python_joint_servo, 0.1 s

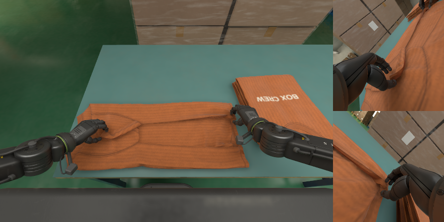R joints 22 83 -65 135 -13 -48 93, 411 -277 31, 34 3 -94, 94 8 34, 23, tips 12 22 105, 17 57 105, 3 58 105, -11 58 102, -23 60 92. L joints 64 96 -113 141 -22 -21 85, 332 242 42, 27 -17 -95, -81 50 -31, 26, tips 13 -20 104, 17 -59 105, 3 -59 105, -11 -59 102, -23 -61 92. Torso joints 691. Base. Head 0 58. Camera 120 0 547, 53 0 -85, 0 -100 0
right.servo_j([0.379, 1.450, -1.134, 2.359, -0.234, -0.832, 1.621])
right.gripper.move(0.023)
right.move_thumb(0.012, 0.022, 0.105)
right.move_index(0.017, 0.057, 0.105)
right.move_middle(0.003, 0.058, 0.105)
right.move_ring(-0.011, 0.058, 0.102)
right.move_little(-0.023, 0.060, 0.092)
left.servo_j([1.117, 1.677, -1.975, 2.467, -0.392, -0.363, 1.487])
left.gripper.move(0.026)
left.move_thumb(0.013, -0.020, 0.104)
left.move_index(0.017, -0.059, 0.105)
left.move_middle(0.003, -0.059, 0.105)
left.move_ring(-0.011, -0.059, 0.102)
left.move_little(-0.023, -0.061, 0.092)
torso.move(0.691)
base.move(0.000, 0.000, 0.000)
head.move(0.000, 1.013)

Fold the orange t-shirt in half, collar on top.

right.servo_j([0.376, 1.452, -1.135, 2.361, -0.239, -0.833, 1.625])
right.gripper.move(0.026)
right.move_thumb(0.012, 0.020, 0.105)
right.move_index(0.017, 0.058, 0.105)
right.move_middle(0.003, 0.059, 0.105)
right.move_ring(-0.011, 0.059, 0.102)
right.move_little(-0.023, 0.061, 0.092)
left.servo_j([1.116, 1.681, -1.977, 2.467, -0.397, -0.361, 1.489])
left.gripper.move(0.029)
left.move_thumb(0.013, -0.018, 0.104)
left.move_index(0.017, -0.060, 0.105)
left.move_middle(0.004, -0.060, 0.105)
left.move_ring(-0.011, -0.060, 0.102)
left.move_little(-0.023, -0.063, 0.092)
